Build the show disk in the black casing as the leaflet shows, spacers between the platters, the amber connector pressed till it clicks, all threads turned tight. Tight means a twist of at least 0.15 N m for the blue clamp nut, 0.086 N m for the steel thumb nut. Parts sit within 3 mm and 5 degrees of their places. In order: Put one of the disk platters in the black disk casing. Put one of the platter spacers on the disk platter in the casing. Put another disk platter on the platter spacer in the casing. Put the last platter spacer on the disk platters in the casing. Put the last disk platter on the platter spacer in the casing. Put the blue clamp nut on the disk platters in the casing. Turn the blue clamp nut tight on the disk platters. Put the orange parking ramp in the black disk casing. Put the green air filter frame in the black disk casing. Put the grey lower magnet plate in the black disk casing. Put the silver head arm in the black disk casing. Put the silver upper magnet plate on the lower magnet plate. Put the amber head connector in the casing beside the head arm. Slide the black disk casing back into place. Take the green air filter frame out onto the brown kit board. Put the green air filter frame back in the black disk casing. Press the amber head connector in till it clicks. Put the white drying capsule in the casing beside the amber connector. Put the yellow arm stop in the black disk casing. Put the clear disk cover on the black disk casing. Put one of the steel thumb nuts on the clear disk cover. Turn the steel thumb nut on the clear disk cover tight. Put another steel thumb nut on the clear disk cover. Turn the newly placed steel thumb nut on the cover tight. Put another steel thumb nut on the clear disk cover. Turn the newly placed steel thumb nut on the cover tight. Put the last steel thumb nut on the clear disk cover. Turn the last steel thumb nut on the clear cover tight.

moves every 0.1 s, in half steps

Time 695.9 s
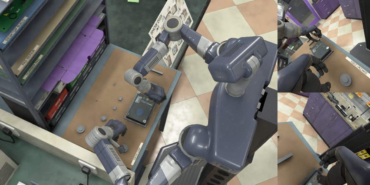C561 R531853435500600500600500492022t515529624i524565625m506565625r490540566l479539560e549782490 L486840379500600500442500418024t515473624i524434625m507434625r490460566l479461560e503779292

R503506501
hold
Rt500505500i500496500m500495500
hold
Rt500505500i500496500m500495500
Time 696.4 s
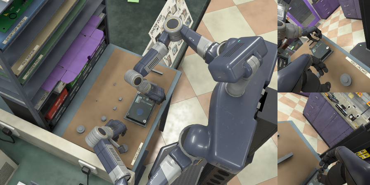C561 R531853435500600500600500492018t515531625i524564625m506563625r490540566l479539560e550782490 L486840379500600500442500418024t515473624i524434625m507434625r490460566l479461560e503779292

Rt500505500i500496500m500495500
Rt500500499i500496500m500495500
Rt500499500i500496500m500495500
Ri500495500m500494500
Ri500495500m500500499
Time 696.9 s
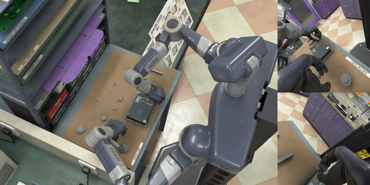C561 R531853435500600500600500492009t515532625i524557625m506556626r490540566l479539560e550782490 L486840379500600500442500418024t515473624i524434625m507434625r490460566l479461560e503779292

Ri500495500
Rt500506498i500499499m500497498
Rt501510497i499497498m500494498r500500497l500500498
Rl501500497
Rt501509498i499496498m499494498r500500497
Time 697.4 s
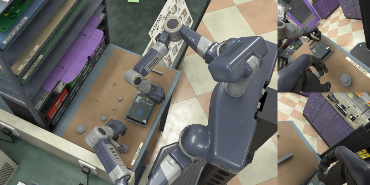C561 R531853435500600500600500492006t515534624i524555625m507555625r490540564l479539558e550782490 L486840379500600500442500418024t515473624i524434625m507434625r490460566l479461560e503779292

R503498501500504500500r500500497l501501497
R503498501500512500500r500500497
R502500499500528500500r500500497l500500498
R502500499500548500500r500500497l500500498e530508526
R503498501501576502500
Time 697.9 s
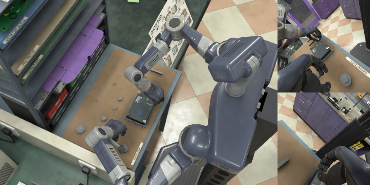C561 R531853435500600500596500470006t515534624i524555625m506554625r490540560l479540554e553784493 L486840379500600500442500418024t515473624i524434625m507434625r490460566l479461560e503779292

R503498501501598502500r500501497l500501498e573514552
R503500501498606501500
R503500501498606501500t500510497m500494497l500501498e596510550
R503498501500606500500t500511497i498495499m500493497r500501499
R503500501500604500500t500512496i498495498m500492496r500501499l500501499e598498536
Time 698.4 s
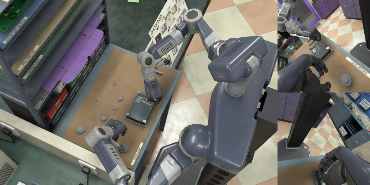C561 R531853435500600501529501404006t515534624i524555625m506555625r490541557l478541552e577787507 L486840379500600500442500418024t515473624i524434625m507434625r490460566l479461560e503780292

R503500501498600501500t501512496l500501499
R503500501501592502500r500501499e574478521
R504500500501582502500
R505500502500574500500
R505500502500568500500
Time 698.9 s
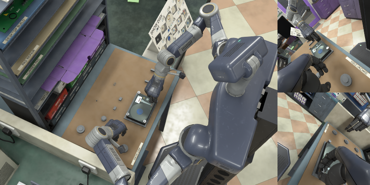C561 R530853435500600500448500415005t515535624i523556625m506555625r490542556l478542551e595781512 L486840379500600500442500418024t515473624i524434625m507434625r490460566l479461560e503779292

R506500499500564500500
R506500499500562500500
R506500499501562502500
R505500497503564501500
R504500498502568499500
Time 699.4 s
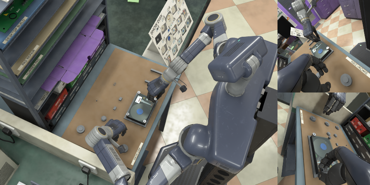C561 R531854435500600499408500460005t515535624i523556625m507555625r490542556l478542551e604799508 L486840379500600500442500418024t515473624i524434625m507434625r490460566l479461560e503779292

R504500498502576499500
R504498498502586499500
R502498499502590499500
R504498498502582499500
R504500498502548499500
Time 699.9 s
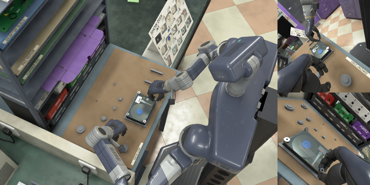C561 R530853435500600499406500535005t515534624i523556625m507554625r490542556l478542551e598827488 L486840379500600500442500418024t515473624i524434625m507434625r490460566l479461560e503779292

R504500500t500511497i499495499m499491496r499501500
hold
R504498500503500501500t499507498i500497499m499493496
Rt499508498i500496499
Rt499507498
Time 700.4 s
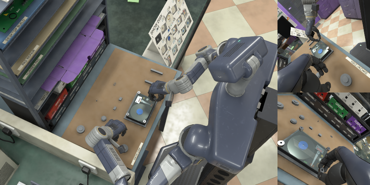C561 R530853435499600500409499542005t515534624i524556625m506554625r490543556l478542551e597829485 L486840379500600500442500418024t515473624i524434625m507434625r490460566l479461560e503779292

Ri499497499
Re510516484
Rt499508497e525530464
Rt499510497i499496498m500492496e534534454
Rt499511496i499495498e533530452
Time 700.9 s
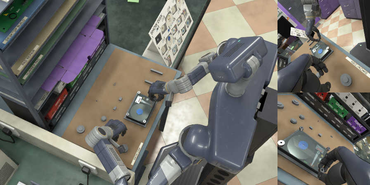C561 R530853435500600500409500542005t515535624i524556625m506554625r490543556l478542551e602835479 L486840379500600500442500418024t515473624i524434625m507434625r490460566l479461560e503780292

Re523522463
Rm499491495
R504498500500500500500
hold
hold
R503498501500496500500t500506498i499497499m500495497
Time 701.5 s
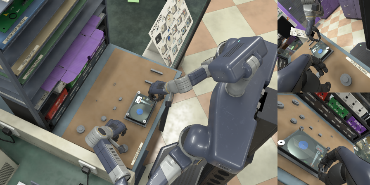C561 R531853435500600500409500542005t515535624i524556625m505554625r490543556l478542551e605837475 L486840379500600500442500418024t515473624i524434625m507434625r490460566l479461560e503780292

R502498499500490500500t500501500i500499500m500499500
R502498499500480500500t500499500i500502500m500501500
R503498501500466500500t500498500i500503500m500503500
R503500501500440500500t500497500i500504500m500504500
R502500499500422500500t500494500i500507500m500509500r500499502l500499501
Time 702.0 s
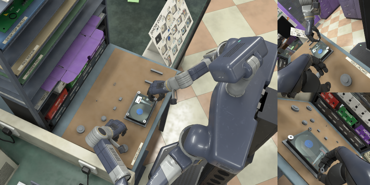C561 R530853435500600501401500513011t515532624i524559625m505557625r490543556l478542551e608830485 L486840379500600500442500418024t515473624i524434625m507434625r490460566l479461560e503780292

R504500500500420500500t500494500m501509500r500498503l500498504
R504500500498424501500t500498500m501506500r501497504l501497504
R502498499498430501500r500499506l501499505
R500498500498432501500i500501500r500500504
R500500500499432498500r500500503l501500503e469426543
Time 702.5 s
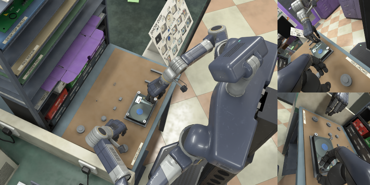C561 R531854435500600501416500445022t515528624i524565625m506565625r490541563l478539556e608807504 L486840379500600500442500418024t515473624i524434625m507434625r490460566l479461560e503780292

R501498502500432500500r500500502l501499502
R500498500498430501500r500500502l500500502
R500500500498426501500r500500502
R502500499498420501500l500500501
R502498499500414500500
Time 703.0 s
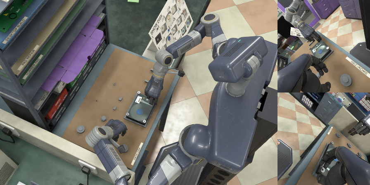C561 R531854435500600501471500404022t515528624i524565625m506565625r490541565l478539559e596796508 L486840379500600500442500418024t515473624i524434625m507434625r490460566l479461560e503780292

R502498499500406500500
R502500499500398500500
R501500497500394500500e391484469
R501500497500394500500
R502498499500396500500e398474455
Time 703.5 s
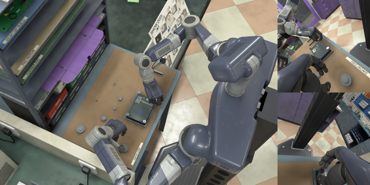C561 R530853435499600500561500421022t515528624i524565625m506565625r490540566l478539559e570794502 L486840379500600500442500418024t515473624i524434625m507434625r490460566l479461560e503779292

R504500500502398499500t500504500i500496500m500496500
R503500501502412499500i500495500
R502500499500432500500t500504500m500495500e447484463
R503500501500454500500t500504500i500495500m500495500
R503500501501470502500t500504500i500495500m500495500
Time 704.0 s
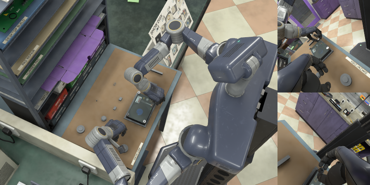C561 R531853435500600500599500483012t515532624i524560625m506560625r490540566l478539559e553789491 L486840379500600500442500418024t515473624i524434625m507434625r490460566l479461560e503780292

R503500501501482502500t500499500i500495500m500495500
R504498500500492500500i499495500m500495500
R503498501500500500500t500505498i499498499m500499499
R501500502500510500500t501514496i499497498m500498498r500500498l500501498
R500500500500526500500t501519494i499495497m499495496r500500497l501500497
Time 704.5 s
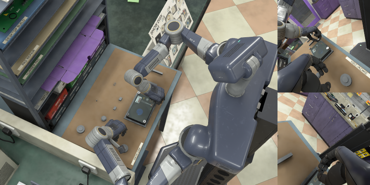C561 R530853435500600500599500488008t516534624i524556625m506557625r490541565l478539559e552789490 L486840379500600500442500418024t515473624i524434625m507434625r490460566l479461560e503780292

R503500501500542500500i498493497m499493496l501501497e525504521
R504498500500568500500r500500497l501501497
R506498499500592500500t501514495r500500497e573522548
R506498499498602501500t502514495l500500498
R504498500498604501500m500495498r500500497l500500498e596522546
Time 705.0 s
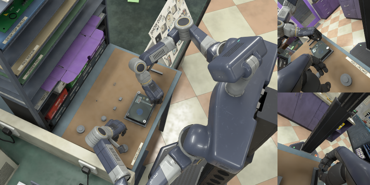C561 R530854435500600500569500427005t514536624i523556625m505556624r490541561l479540555e567793500 L486840379500600500442500418024t515473624i524434625m507434625r490460566l479461560e503780292

R504498498500604500500
R504498498500604500500r500501497l500501498e603514532
R504498498501600502500
R504498498501594502500e587502517
R502498499498586501500t504514495m500494497r500501499l500501499
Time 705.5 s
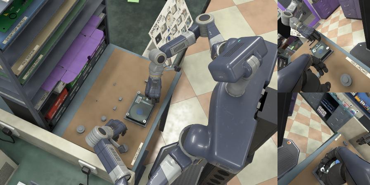C561 R531854435500600501480501402005t514536623i523556625m506556625r490541557l478541552e593796508 L486840379500600500442500418024t515473624i524434625m507434625r490460566l479461560e503780292

R502498499498580501500
R502500499501574502500
R504500498501570502500r499501499l500500499
R504498498500568500500
R502498499500566500500
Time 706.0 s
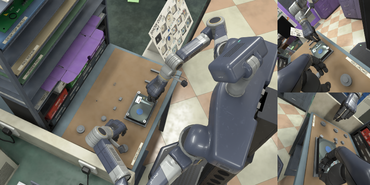C561 R531854435500600500421500438005t515536623i523556625m506556624r490543556l478542551e606801507 L486840379500600500442500418024t515473624i524434625m507434625r490460566l479461560e503780292

R502500499500566500500
R502500499500570500500
R502498499502578499500
R502498499502584499500
R500498500502586499500
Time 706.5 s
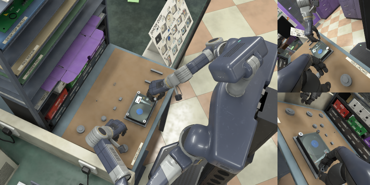C561 R531853435500600500400500504005t515536623i523556625m506556624r490543556l478542551e608825491 L486840379500600500442500418024t515473624i524434625m507434625r490460566l479461560e503780292

R502500499502582499500
R504500498502552499500
hold
hold
hold
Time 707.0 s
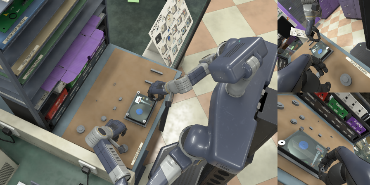C561 R530853435499600500409499542005t514536623i523556625m506556624r490543556l478542551e602836478 L486840379500600500442500418024t515473624i524434625m507434625r490460566l479461560e503780292

R504500500
R504500500
R503500501500498500500t502507498i499496499m500497499
R501498502500494500500t499500500i500499500m500499500
R501498502500486500500t500498500i500502500m500501500
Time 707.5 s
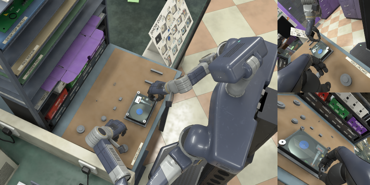C561 R530853435500600500408500539006t514536624i523557625m506557625r490543556l478542551e602835479 L486840379500600500442500418024t515473624i524434625m507434625r490460566l479461560e503780292

R501500502500474500500t500498500i500503500m500503500
R501500502500454500500t501497500i500504500m500504500
R503500501500428500500t501496500i500506500m500507500r500499502l500499501
R503500501500418500500t501495500i500505500r501497503l501497503
R503500501497422499500i500504500r500498506l500499504
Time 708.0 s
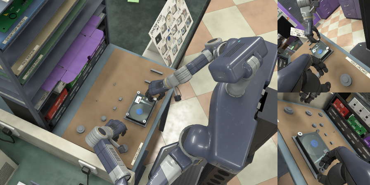C561 R530854435500600501401500489018t515530624i523563625m506563625r490541558l478540552e608820495 L486840379500600500442500418024t515473624i524434625m507434625r490460566l479461560e503780292

R503500501497426499500t500499500r500499504l501499503
R502500499498430501500i500502500r500500503l501500506
R502500499498434501500r500500502
R502500499500434500500m501501501r500500502
R502498499500432500500r500500502e459440521
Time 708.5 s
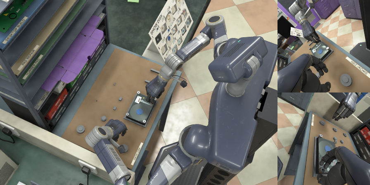C561 R530854436500600501424501435021t515529624i523566625m506565625r490540563l479539559e603796509 L486840379500600500442500418024t515473624i524434625m507434625r490460566l479461560e503780292

R500498500498430501500r500500502
R500500500498424501500r500500502
R502500499500416500500r500500502
R504500498500408500500
R504500498500400500500
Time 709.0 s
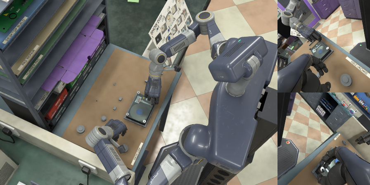C561 R530854436500600500496500400022t515529624i523566625m507565625r490540566l479539559e588793508 L486840379500600500442500418024t515473624i524434625m507434625r490460566l479461560e503779292

R502498499500396500500e396492471
R501500497500394500500
R502500499500394500500e395482454
R502500499502396499500
R502500499502404499500t500504501i500496501m500494500e417478450
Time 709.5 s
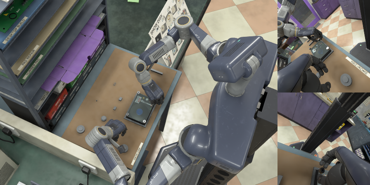C561 R530854435500600500582500443022t515529624i523566625m507565626r490540566l479539559e561790498 L486840379500600500442500418024t515473624i524434625m507434625r490460566l479461560e503779292

R502500499500420500500
R503498501501442502500t500504500i500495500m500494499
R503500501501464502500t500505500i500493500m500494500
R503500503502478499500t500505500i500493500m500494500
R503500501502488499500t500500499i500494500m500495500e490492492
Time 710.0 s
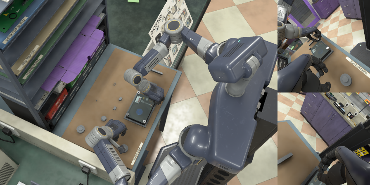C561 R530853435500600500599500489009t515533625i524558626m507557626r490540566l479539559e551787490 L486840379500600500442500418024t515473624i524434625m507434625r490460566l479461560e503780292

Rt500500499i500492499m500500499
R503500501500504500500t500509498i499496498m499496498r500500499
R501500502498516501500t501516496i499494497m499494497r500500497l500500498
R501500502498532501500t501519495i498494497m499492497
R503500501500554500500t501514495m500493497r500500497l501500497e532510527
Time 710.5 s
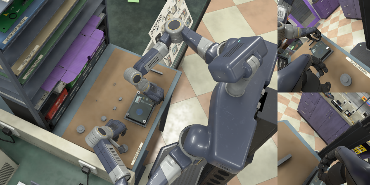C561 R530853435500600500598500483006t515535625i524556626m506556626r490540564l479539558e553787492 L486840379500600500442500418024t515473624i524434625m507434625r490460566l479461560e503779292

R504500500500574500500t501512496r500500497
R504500500500584500500t502514495i498492497m500493497l501501498e567518544
R503498501500588500500t504512496i499494498m499493497r500500497l500500498
R503500501501588502500l500500498e580516540
R502500499501590502500t508514496m499489495r500501497l500500498e586510538
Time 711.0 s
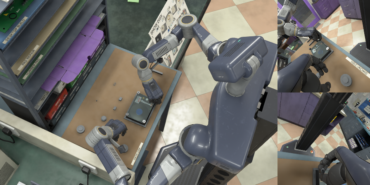C561 R531853436500600500555500416006t509535624i524552625m507559627r490540560l479540554e571792503 L486840379500600500442500418024t515473624i524434625m507434625r490460566l479461560e503779292

R500502500501590502500t507517495i498496498m499488495r500501497l500501498
R496502502499590503500t505519494i499497498m498487494l500501498e586508524
R496502500499570503500r500501498l500501498
R492502502501534502500
Rt500513495r499501499l500501499
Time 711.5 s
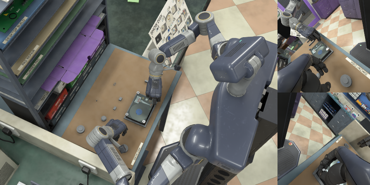C561 R531853435500600499493499400000t517539624i523549623m506560627r490541557l478541552e589793508 L486840379500600500442500418024t515473624i524434625m507434625r490460566l479461560e503780293

Rr499502499
hold
R495500503501498502500t498507498i500499500m500494498r500501500
R492502502501494502500t499500500i500501500m500501500r501499500
R491502500501484502500t499498500i500501500m500502500
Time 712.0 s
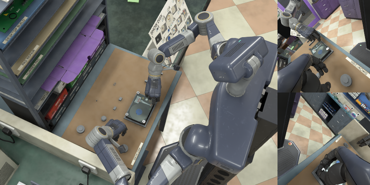C561 R530853435501600499493499400001t519539624i523550623m506560627r490543556l478542551e589793508 L486840379500600500442500418024t515473624i524434625m507434625r490460566l479461560e503780292

R494502501501472502500t498497500i500503500m500503500r500499500
R494502501501452502500t498496500i500503500m500504500e448494489
R496502500503428501500t497492500i501509501m500507500r500499502l500499502
R497500499503412501500t496492500i501511501m500507499r500499504
R499500498500406500500t497495500i500511501m501506499l501498506e408484463
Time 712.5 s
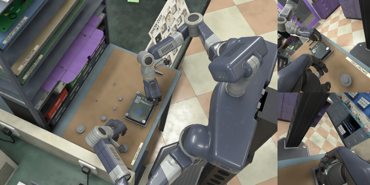C561 R529854436500600500544500410018t517530624i524560625m506566626r490541558l478541552e574792504 L486840379500600500442500418024t515473624i524434625m507434625r490460566l479461560e503780292

R502500499500406500500i499507501m501503499r500499506l500499503
R504500498502408499500i499501501m500499500e416480453
R504498498502414499500t500505500i500496500m500495500r500500505l500499504
R503498501500426500500i500495500l501499504e444482460
R503500501500444500500i500494500m500495500
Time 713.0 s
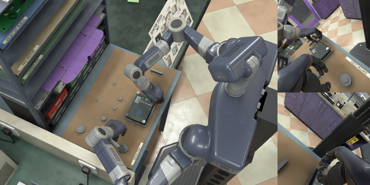C561 R529854435500600500594500465019t515531624i524564626m506566625r490540565l478539558e554787493 L486840379500600500442500418024t515473624i524434625m507434625r490460566l479461560e503779292

R503500501500462500500t500503500i500495500m500495500
R503500501500478500500t500503500i500494500m500495500
R503500501501488502500i500494500m500495500
Rt500498500i500494500m500495500
R503500501500504500500t500502499i499498499m500499499
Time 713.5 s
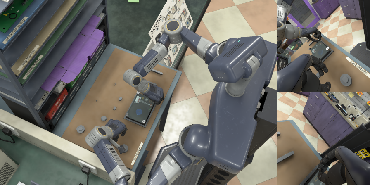C561 R529854435499600500600501492008t515534624i524556626m506559626r490540566l479539559e550786489 L486840379500600500442500418024t515473624i524434625m507434625r490460566l479461560e503779292

R502500499500518500500t500509497i499497498m500497498r500500498l500500499
R500500500500534500500t501516495i498495497m499495497r500500497l501500497e516502515
R502498499500552500500t501514496
R503498501500572500500t501509497i499495498r500500497l501501497
R504498498498586501500m500493497r500500497l500500497e564518543
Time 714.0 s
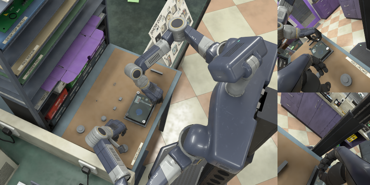C561 R529854436500600501588500453005t514537623i524555625m506559625r491540563l479539556e558789495 L486840379500600500442500418024t515473624i524434625m507434625r490460566l479461560e503780292

R504498498498590501500t503508498i499496499
R502498499500588500500r500500497l500500498e578514541
R502498499500588500500
R502498499500590500500t505510497r499501497l500501498e587514530
R500498500499590503500t506512496i499495498m500493497l500501498e584504525
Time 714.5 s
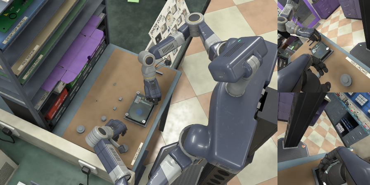C561 R530854436501600500523500403005t512536624i524554625m506559625r490540559l479540553e580793506 L486840379500600500442500418024t515473624i524434625m507434625r490460566l479461560e503780292

R499498498499568503500t507513496i498495498m499492497
R499498498498532501500t508514495i498494498m499491496r500501499l500501499
Rt508515495m499489495
Rt504514495r500501499l500501499
Rt502514495r500501499
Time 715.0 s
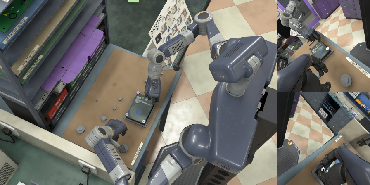C561 R530854435500600500492500400004t517537624i523553625m506559625r490542557l478541551e589793508 L486840379500600500442500418024t515473624i524434625m507434625r490460566l479461560e503780292

R497498499501498502500t501507498i499498499m500495498
R497498499501494502500t499500500i499500500m500501500r500500501l500500501
R497498497500484500500t500499500i500502500m500502500r500499501
R497500497500472500500t500497500i500503500m500503500
R497500499501454502500t501497500i500504500m500504500
